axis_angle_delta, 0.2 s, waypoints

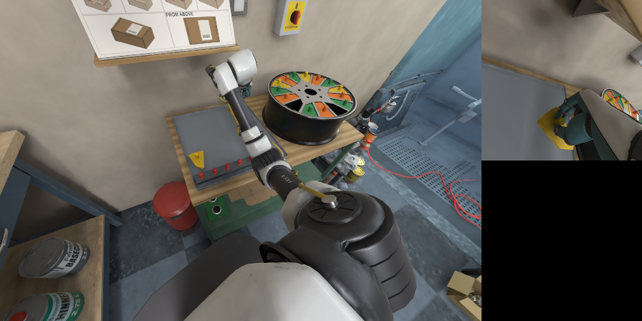R 563 -447 967, 0 0 -100, 75 -66 0, 9, tips 15 35 124, 24 59 125, 6 59 125, -10 40 61, -21 38 55. Base. Head -40 49. Camera 94 -54 1371, 44 -42 -80, -63 -77 5

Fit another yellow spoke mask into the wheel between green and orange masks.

position: -1.9 -2.3 3.0; rotation: 0.01 0.00 1.00 12.8; gripper: 0.0; thumb: 0.1 1.2 -0.4; index: -0.1 -0.5 -0.1; middle: 0.0 -0.6 -0.2; ring: 0.0 0.0 0.0; little: 0.1 0.0 0.0
base: 0.0 0.0 0.0
head: 0.1 0.0
